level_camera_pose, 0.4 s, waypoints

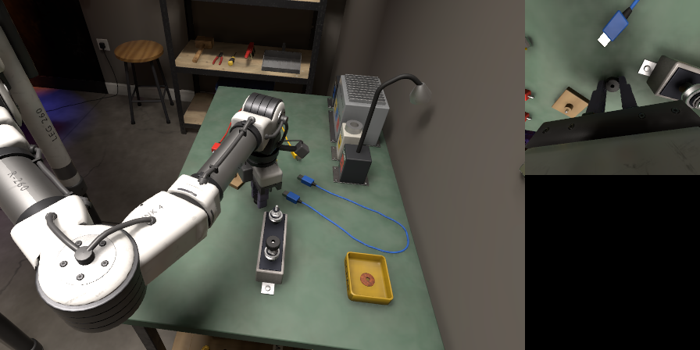R 16 532 483, 0 100 0, 40 0 -92, 24. Base. Camera 1408, 3 69 72, 100 -4 0
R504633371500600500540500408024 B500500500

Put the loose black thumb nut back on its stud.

R506613365500600500540500408016
